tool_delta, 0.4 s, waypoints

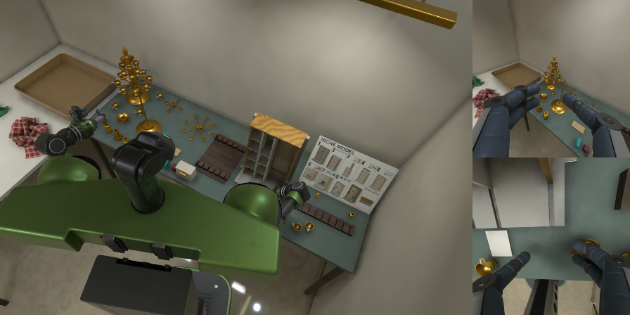R 291 1405 668, -7 100 6, 90 9 -43, 65, tips 0 -41 145, 12 41 146, -12 40 147. L -512 901 796, -12 35 93, 99 1 13, 34, tips 0 26 145, 12 -25 147, -12 -25 146. Base. Camera 2276, 5 83 56, 100 -6 0

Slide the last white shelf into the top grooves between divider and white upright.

R503365525490497504501t500500500i500501500m500500500 L500499500500500500499t500500500i500500500m500500500 B500500500
